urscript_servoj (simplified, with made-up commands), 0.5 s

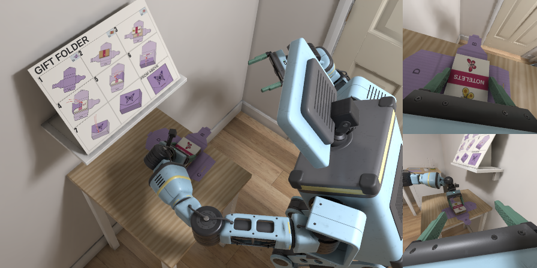R joints 50 54 14 141 -98 60 -10, 456 -234 268, 70 69 -20, 71 -64 28, 110. L joints 116 24 -89 62 -51 68 -75, 626 56 39, -13 -70 -71, -98 19 -1, 87. Torso joints 321. Base. Camera 253 774 1311, 22 -53 -82, -91 -42 2
right: servoj([0.8812, 0.9369, 0.2458, 2.4663, -1.7120, 1.0422, -0.1674])
right: rq_move(0)
left: servoj([2.0198, 0.4265, -1.5605, 1.0754, -0.8983, 1.1782, -1.3085])
left: rq_move(53)
set_torso([0.321])
set_base([0.000, 0.000, 0.0000])

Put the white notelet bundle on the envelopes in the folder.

right: servoj([0.8741, 0.9339, 0.2471, 2.4674, -1.7141, 1.0413, -0.1707])
left: servoj([2.0098, 0.4136, -1.5872, 1.0504, -0.8784, 1.1624, -1.3392])
left: rq_move(76)
set_torso([0.323])
